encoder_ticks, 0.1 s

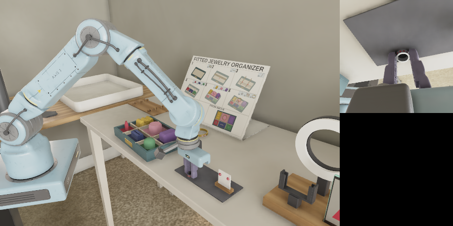R joints 12 45 -11 93 -2 50 -68, 587 -189 17, 0 0 -100, 44 -90 0, 21. Torso joints 404. Camera 443 -840 481, 13 92 -37, 99 -16 -5
2189,2556,1920,3104,2027,2622,1275,21,404

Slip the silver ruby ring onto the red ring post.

2186,2542,1917,3102,2018,2642,1274,0,405
